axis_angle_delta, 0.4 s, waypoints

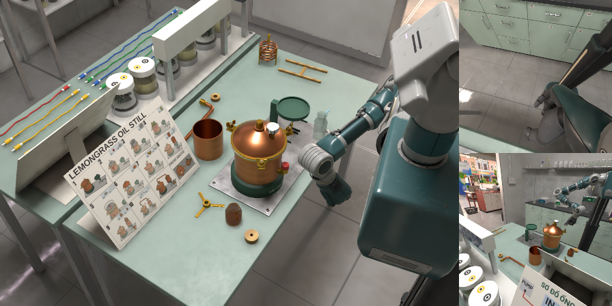R 198 -312 168, 23 -54 -81, -88 25 -41, 30, tips 15 16 124, 15 77 125, 7 43 74, -10 41 66, -21 39 59. Base. Camera 139 610 1250, 27 -63 -73, -92 -38 -1

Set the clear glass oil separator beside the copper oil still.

position: 0.9 -9.3 -1.4; rotation: -0.72 -0.11 0.69 26.3; thumb: 0.0 0.0 0.0; middle: 0.0 0.0 -0.1; ring: 0.0 0.0 0.0; little: 0.0 0.0 -0.1
base: 0.0 0.0 0.0
